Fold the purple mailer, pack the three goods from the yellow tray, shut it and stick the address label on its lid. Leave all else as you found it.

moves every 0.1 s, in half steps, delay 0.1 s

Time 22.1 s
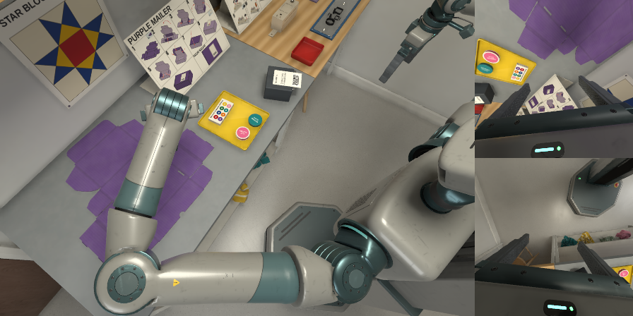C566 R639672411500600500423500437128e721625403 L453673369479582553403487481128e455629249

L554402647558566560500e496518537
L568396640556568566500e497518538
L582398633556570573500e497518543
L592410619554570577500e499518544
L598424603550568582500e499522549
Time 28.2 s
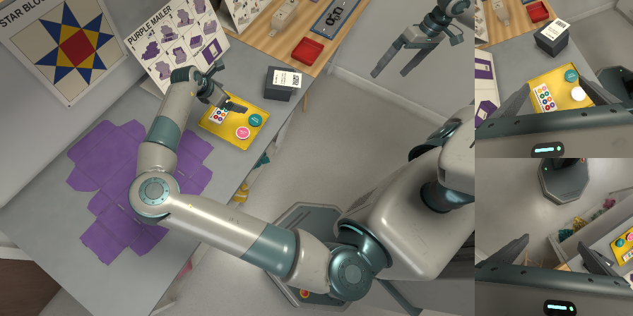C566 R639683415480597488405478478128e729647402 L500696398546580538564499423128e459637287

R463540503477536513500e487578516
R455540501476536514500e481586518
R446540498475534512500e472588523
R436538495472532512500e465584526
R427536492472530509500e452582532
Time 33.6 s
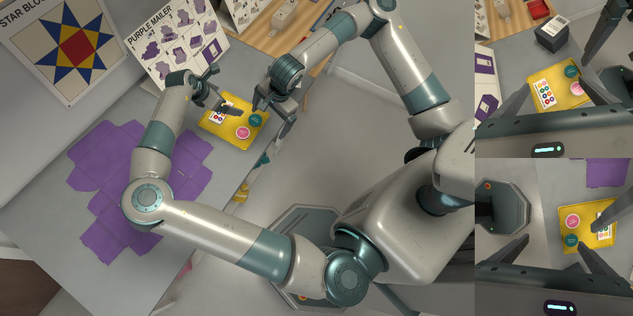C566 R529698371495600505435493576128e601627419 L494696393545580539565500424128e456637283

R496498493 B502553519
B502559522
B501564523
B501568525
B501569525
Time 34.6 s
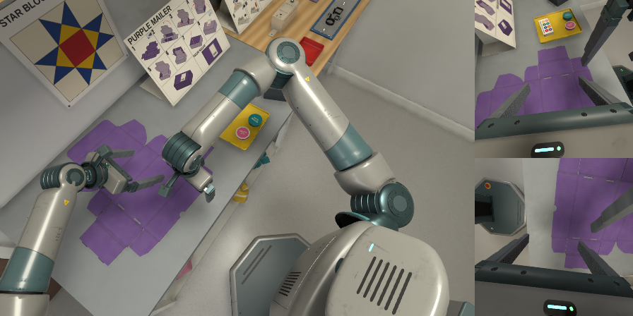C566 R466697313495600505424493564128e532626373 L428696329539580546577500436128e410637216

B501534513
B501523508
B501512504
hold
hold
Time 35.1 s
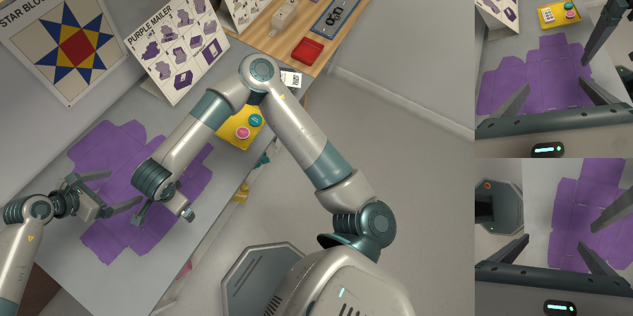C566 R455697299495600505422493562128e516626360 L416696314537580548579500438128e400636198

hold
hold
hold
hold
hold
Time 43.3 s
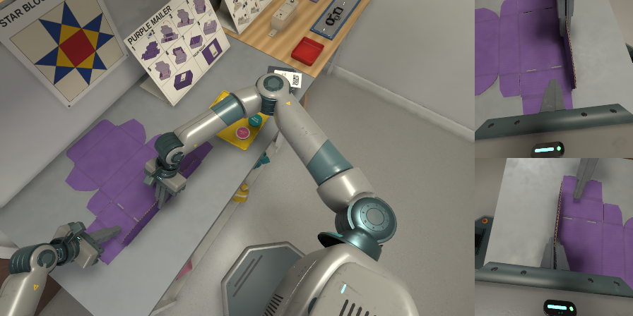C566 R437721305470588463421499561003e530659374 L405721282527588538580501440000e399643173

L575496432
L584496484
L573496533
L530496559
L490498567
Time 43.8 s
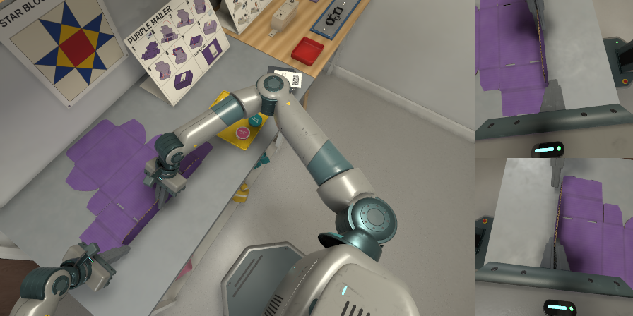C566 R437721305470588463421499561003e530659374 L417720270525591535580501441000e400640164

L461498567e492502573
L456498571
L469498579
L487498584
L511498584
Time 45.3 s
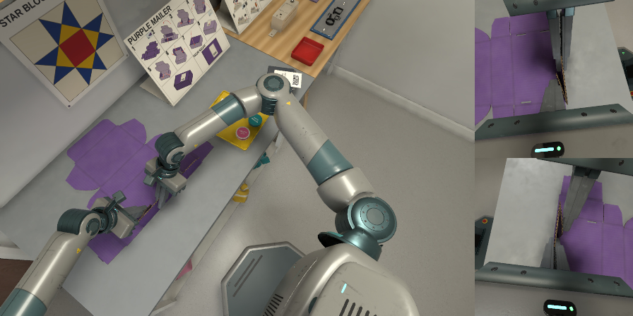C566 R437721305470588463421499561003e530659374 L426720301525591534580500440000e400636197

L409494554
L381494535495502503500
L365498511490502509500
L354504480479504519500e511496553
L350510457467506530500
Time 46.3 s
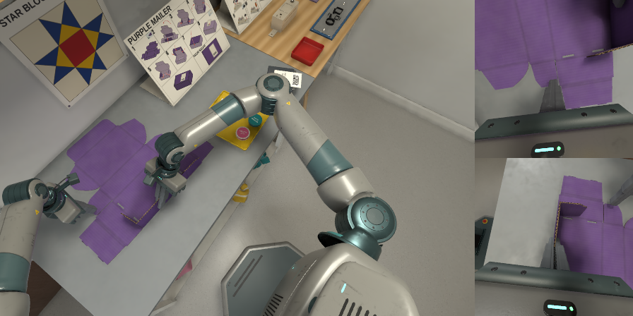C566 R437721305470588463421499561003e530659374 L378723300506600507577499436000e404639217

L481518489
L492506496496500505500
hold
hold
hold
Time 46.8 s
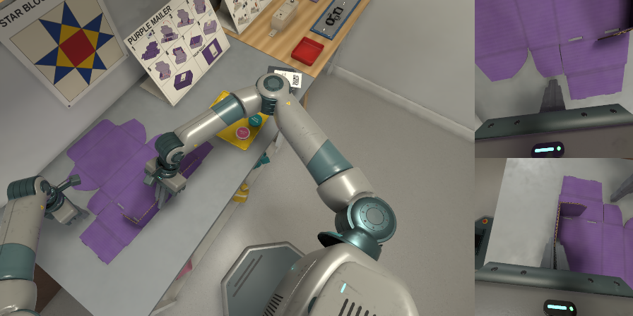C566 R437721305470588463421499561003e530659374 L372727298499600499576500435000e405640221

L506506501
L509512506500502500500
L516512513
L518506519
L516500516
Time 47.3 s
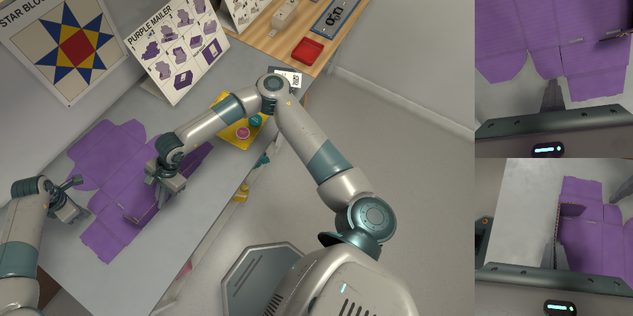C566 R437721305470588463421499561003e530659374 L373729299499600499575500434000e405641222

L511500509502500503500
L509500506509500510500
L507498503519502521500
L507498503529502529500
L507496503530500530500e486464432
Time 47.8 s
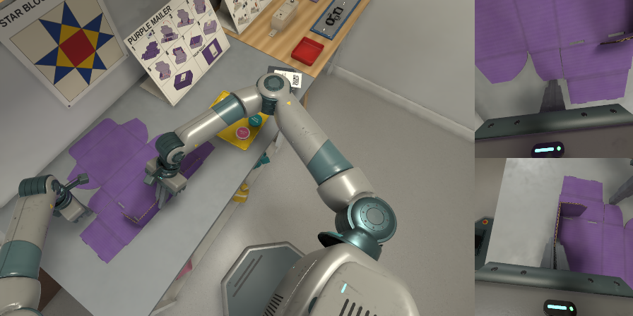C566 R437721305470588463422500562003e530659374 L374729300493600502575506434000e405639220

L508498502523494520500
L509498503512486511500
L509500503507480503500
L509500503503478498500
L509496503507482496500
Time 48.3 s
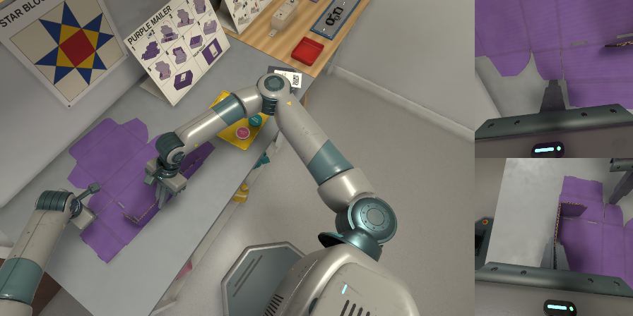C566 R437721305470588463422500562003e530659374 L375728300477596514576526440000e403633212

L509490503509492489500
L511478509515508475500
L514464517519520460500
L522456529521522449500
L532452541521518442500
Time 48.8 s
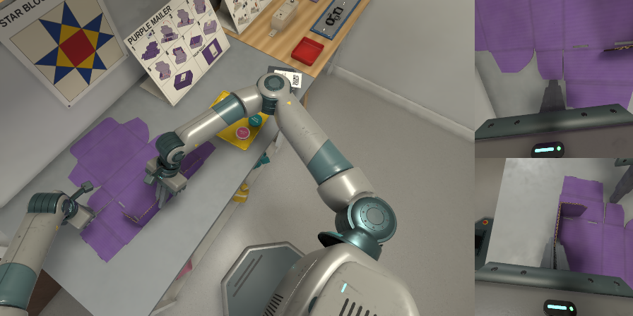C566 R437721305470588463422500563003e531659374 L375726301487597519580522444000e402635208

L544454555522512444500
L554456565521508449500
L559468569517504464500
L555476567508502483500
L551492562498500497500
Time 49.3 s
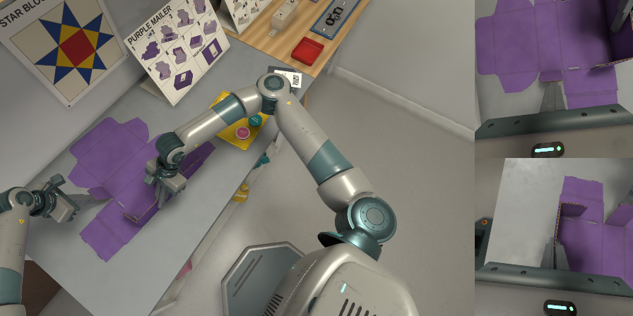C566 R437721305470588463422499562003e530659374 L383718311522592531579502439000e401645212

L550508560488500508500e530488584
L543526553483500514500
L537536545478500517500
L528542534478500517500
L521544524481500515500
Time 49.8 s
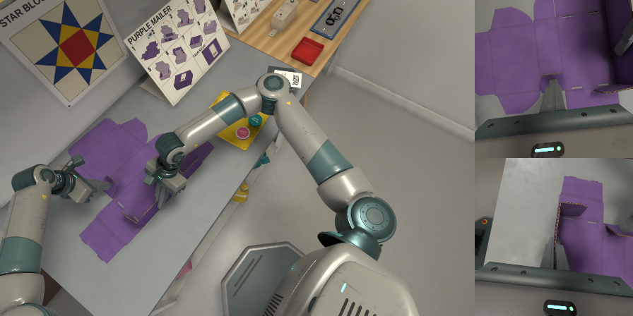C566 R437721305470588463421499562003e530659374 L392720323519595525579500439000e406643226

L513534513488500511500
L510514508
L513484513494500506500
L522458526493500507500
L534448540488500511500
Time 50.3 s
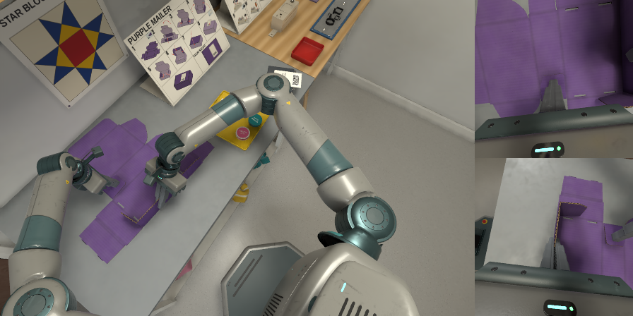C566 R437721305470588463421499562003e530659374 L394725326513598516579500439000e411643235

L539452546486500512500
L532468536
L519482521
hold
L504498499498500501500
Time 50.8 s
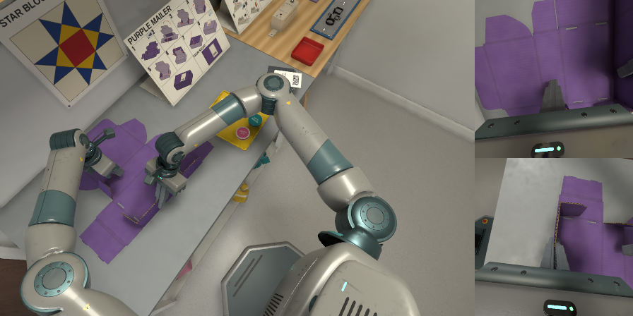C566 R437721305470588463421499561003e530659374 L400718334507599509579500439000e418639246

hold
hold
L501498497
hold
hold
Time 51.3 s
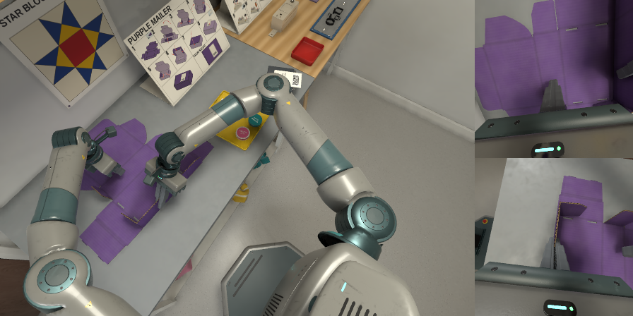C566 R437721305470588463421499561003e530659374 L401718334506600508579500439000e419638247

L491500487498500501540
L483502478496500505540
L474504469493500507540
L472504466493500507540
L471504464490500507540
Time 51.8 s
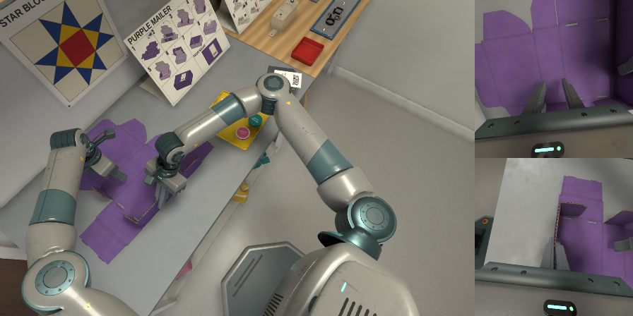C566 R437721305470588463421499561003e530659374 L398718332504600506579500439043e419638246

L470504460490500507512
L466506453
L460508445495500503500
L457508437
L462506436e474496457
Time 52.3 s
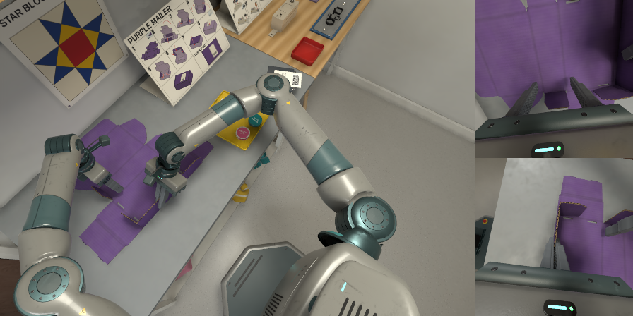C566 R437721305470588463421499561003e530659374 L392720324501600501579500439084e416638242

L485504445
L509498456
L527484465
L536470468
L542460466496500498500
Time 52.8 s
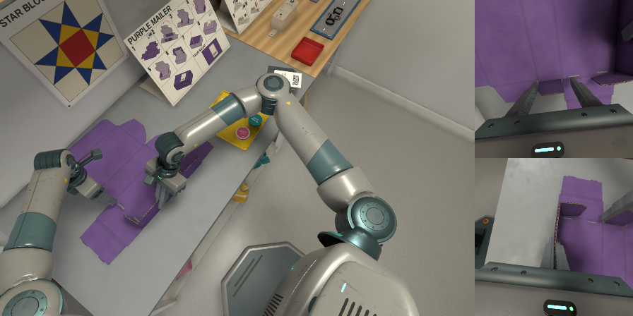C566 R438721305471588462420500560003e530659374 L389720314500600501579500439085e411634233

L549460462494500494500
L552462460489500488500
L557468456487500485500
L552472460491500487500
L554478461
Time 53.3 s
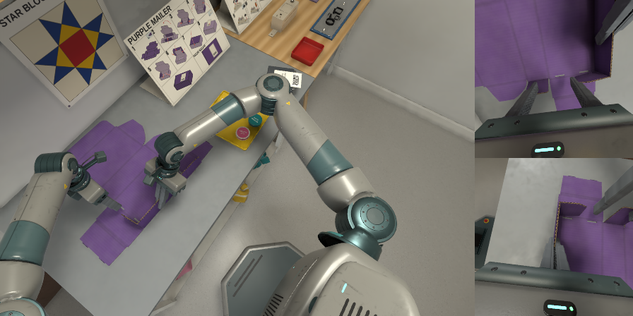C566 R437721305471588462420500561003e530659374 L397713307503600497579496439084e410628227

L550490464500500500500
L544500468504500507500
L534506475506500508500e496480469
L528510481507500507500
L524510489506500506500
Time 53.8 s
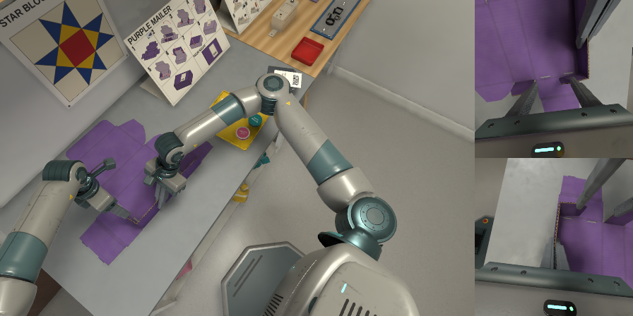C566 R437721305471588462420499561003e530659374 L406711301503600497579496439084e409623220

L522508497
L519510499501500502500
hold
hold
hold
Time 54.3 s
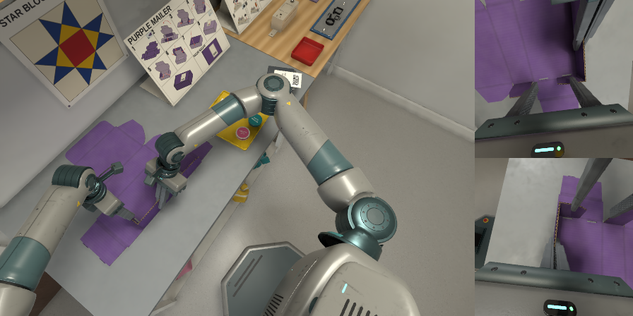C566 R438721305471588462420499560003e530659374 L409711300500600500579500439083e409621218

hold
L500482490502498499460
L487458485503498498460
L449452481513498491460
L409460484525498483460
L381482484532498476460
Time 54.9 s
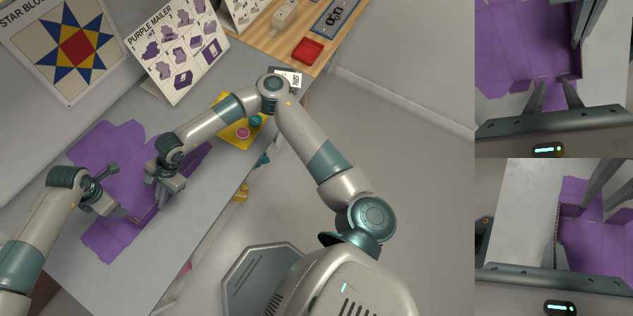C566 R437721305471588462420499561003e530659374 L407707299501600501579500439044e408620214

L368496488537496473460
L375516493535496474489e468584449
L391538499533496478500e474588472
L422566509528498484500e481588493
L452584518521498488500e487586509
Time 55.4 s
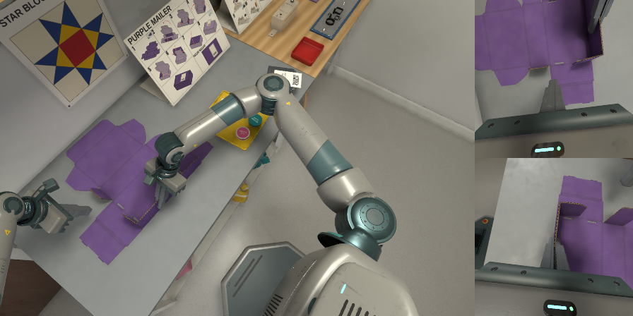C566 R437721305471588463421499561003e530659374 L384707297519595524581499441000e401634201

L485576532514500493500
L509550545511500495500
L530514555
L541488561
L549474566
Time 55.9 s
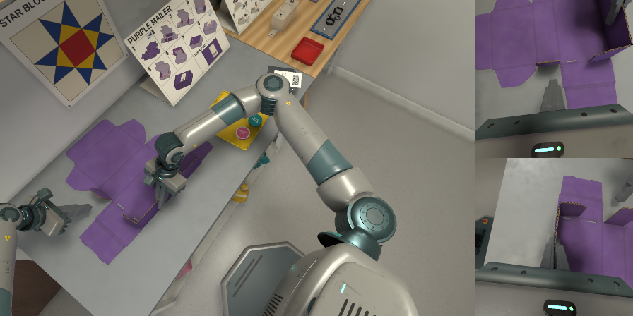C566 R437721305471588463421499561003e530659374 L379720303525591534581500441000e400646204

L553472568498500501500
L553486568493500504500
L551502565487500509500
L545524559481498515500
L540538552476498518500
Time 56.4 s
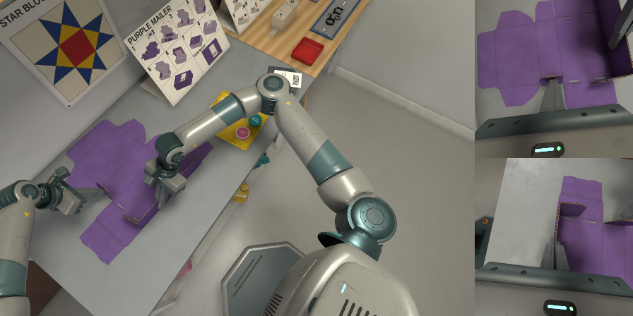C566 R437721305470588463421499561003e530659374 L388717316523592531581500441000e403643216

L531548539476500518500e542498597
L525546529480500516500
L515534514
L510514508
L513484513493500504500
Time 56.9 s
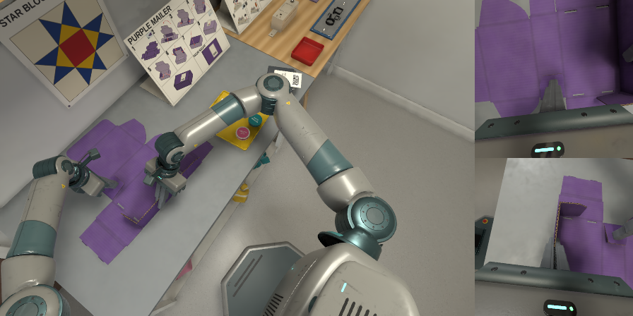C566 R437721305470588463421499561003e530659374 L394725325513598518581500441000e410642232

L522460526492500506500
L534448542487500509500
L538452549486500512500
L531468539490500509500
hold
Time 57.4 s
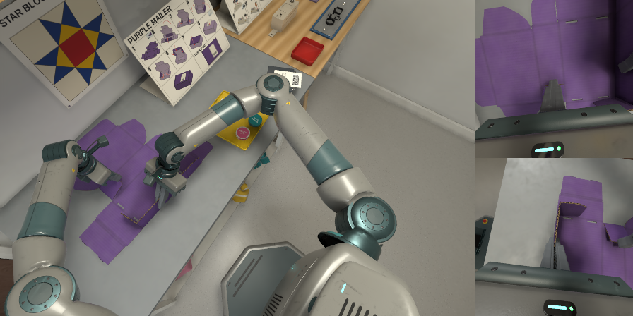C566 R437721305470588463421499561003e530659374 L398719330509599511581500441000e415638241

hold
hold
hold
hold
hold
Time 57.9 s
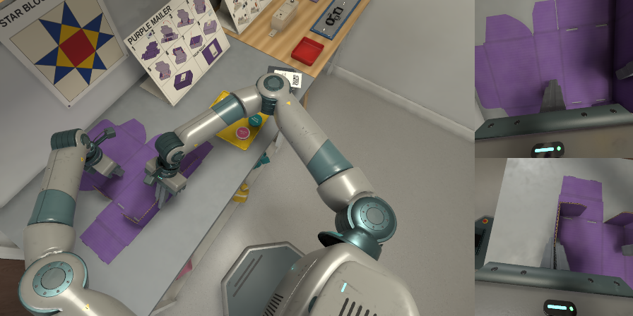C566 R437721305470588463421499561003e530659374 L401717333506599509581500441000e419637245

hold
hold
L499498496498500501540
L492500488497500502540
L483502478493502504540
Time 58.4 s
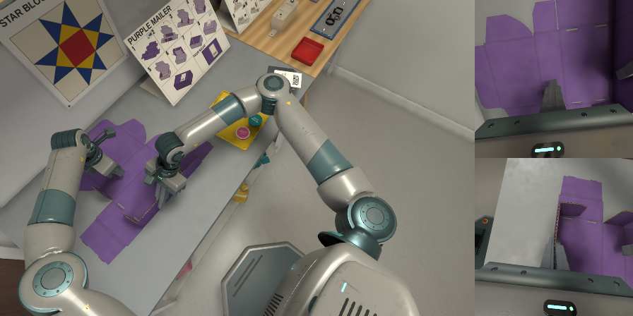C566 R437721305470588463421499561003e530659374 L401717333506599509581500441003e419637245

L475504471492502506540
L470506467490502507540
L469506465490502507512
L468506464493502507500
L463506453494502506500
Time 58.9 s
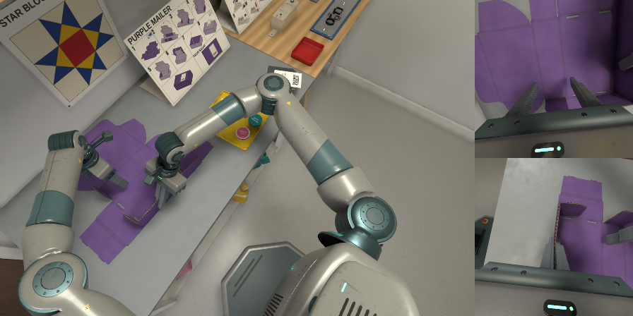C566 R437721305470588463421499561003e530659374 L396719329503600503580500440084e418637245

L459508443
L457508437497500502500
L467508438
L487504446e480490463
L510498457
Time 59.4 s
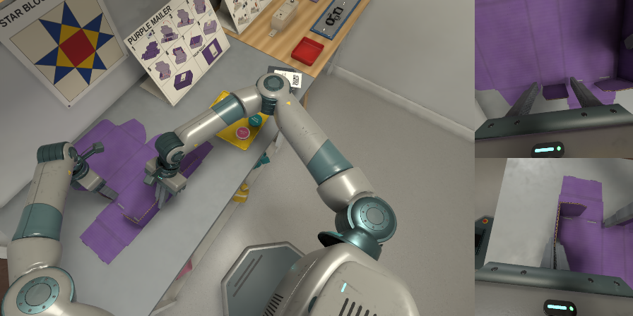C566 R437721305470588462421499561003e530659374 L388720319500600500580500440084e414636238

L527482465
L536468468
L544462465498500497500
L550460464494500492500
L554464459489500488500
